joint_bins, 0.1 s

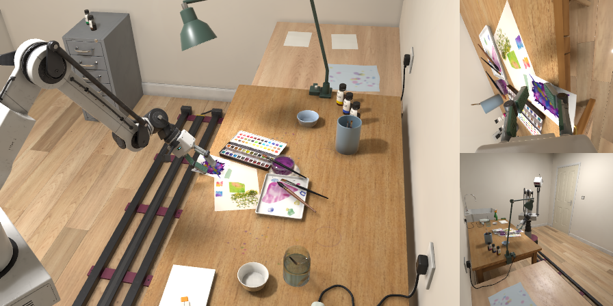R joints -8 50 148 -41 70 -21, 786 -57 768, 41 -57 -71, -41 57 -71, 36. Torso joints 232. Base. Camera 5 -1179 1883, 49 62 -61, 76 -65 -5

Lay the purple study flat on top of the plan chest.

128 128 128 128 128 128 73 128 128 128 128
